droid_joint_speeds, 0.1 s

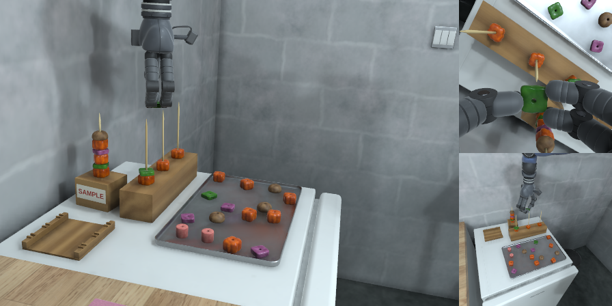R joints 115 30 -121 87 -74 22 33, 870 -224 209, 0 0 -100, -38 93 0, 20, tips 0 -24 159, 15 19 160, -15 19 160. Torso joints 712. Base. Camera 625 708 419, 8 -95 -31, -99 -11 6

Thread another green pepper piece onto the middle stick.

[0.01, 0.04, 0.01, 0.07, 0.00, -0.02, 0.03, 0.96, 0.000, 0.000, 0.000, 0.000, 0.000, 0.000, 0.000, 0.000, 0.000, 0.000, 0.000, 0.000, 0.00]
